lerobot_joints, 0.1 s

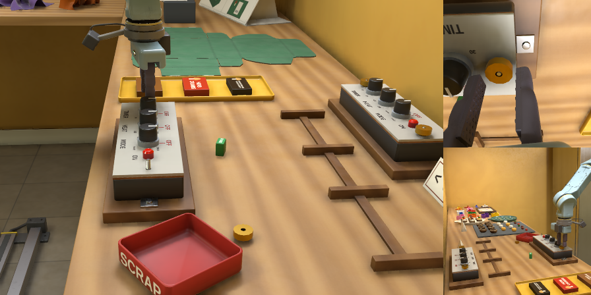R joints -7 31 14 97 -25 61 -2, 557 154 90, 0 1 -100, -19 98 1, 31. Torso joints 431. Camera 571 -777 398, 12 90 -42, 99 -12 3
{"j1.pos": -7.1, "j2.pos": 31.4, "j3.pos": 14.3, "j4.pos": 97.3, "j5.pos": -25.4, "j6.pos": 60.9, "j7.pos": -2.2, "grip.pos": 43, "t1.pos": 431.1}

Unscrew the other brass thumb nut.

{"j1.pos": -12.1, "j2.pos": 31.8, "j3.pos": 6.7, "j4.pos": 95.7, "j5.pos": -20.5, "j6.pos": 61.4, "j7.pos": 22.2, "grip.pos": 43, "t1.pos": 431.1}
